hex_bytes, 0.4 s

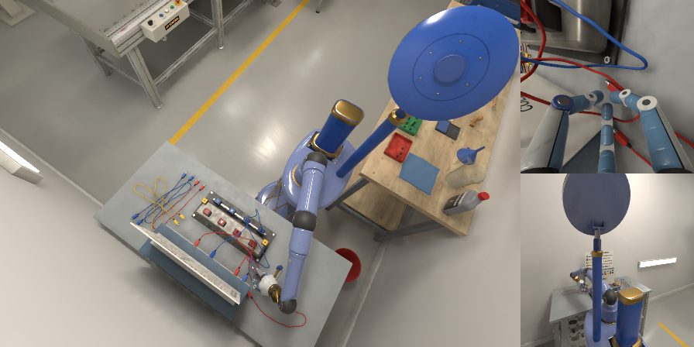R 80 1264 -7, -43 80 42, 39 58 -71, 10, tips 0 -15 145, 11 6 145, -11 6 145. Base. Camera 1315, 7 92 38, 100 -7 0

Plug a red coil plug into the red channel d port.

81A8028E8800800800F878008A17B275D79E7788B579E778800800800
